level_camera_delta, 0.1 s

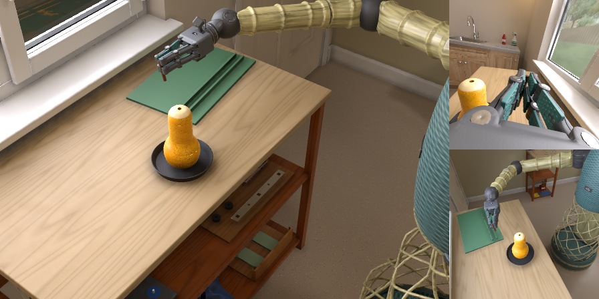R -161 950 1388, -72 12 -68, -67 10 73, 9. Camera 1195, 0 67 74, 100 0 0

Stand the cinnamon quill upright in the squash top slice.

R500487477498491512491
